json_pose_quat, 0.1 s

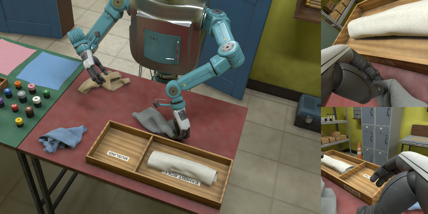R 509 -166 962, -2 69 -72, 96 21 17, 52, tips 15 13 124, 21 80 125, 4 81 125. L 585 224 797, -3 -5 -100, -61 -79 5, 0, tips 14 -42 123, 21 -54 124, 4 -55 125. Base. Camera 1644 384 2025, -69 -17 -70, -29 95 6
{"right": {"position": [0.509, -0.166, 0.962], "rotation": [0.233, -0.560, -0.740, -0.289], "gripper": 0.052, "thumb": [0.015, 0.013, 0.124], "index": [0.021, 0.080, 0.125], "middle": [0.004, 0.081, 0.125]}, "left": {"position": [0.585, 0.224, 0.797], "rotation": [0.026, 0.946, -0.324, -0.008], "gripper": 0.000, "thumb": [0.014, -0.042, 0.123], "index": [0.021, -0.054, 0.124], "middle": [0.004, -0.055, 0.125]}, "base": [0.000, 0.000, 0.000]}

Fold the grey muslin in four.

{"right": {"position": [0.508, -0.166, 0.962], "thumb": [0.014, 0.013, 0.124], "middle": [0.004, 0.080, 0.125]}, "left": {"position": [0.586, 0.224, 0.796], "rotation": [0.026, 0.946, -0.324, -0.006], "thumb": [0.016, -0.048, 0.121], "index": [0.020, -0.049, 0.123], "middle": [0.005, -0.053, 0.124]}}
